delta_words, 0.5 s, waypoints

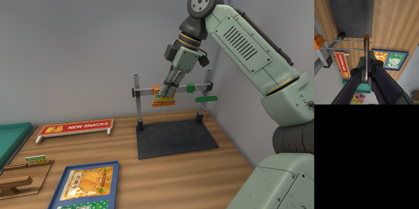R 29 222 420, -35 94 2, 17 8 -98, 2. Base. Head 9 33. Camera 1348, 0 55 84, 100 0 0

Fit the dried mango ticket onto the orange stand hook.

R down 3 away 1 tipaway 1 tipright 2 close 2 B500500500 E501500
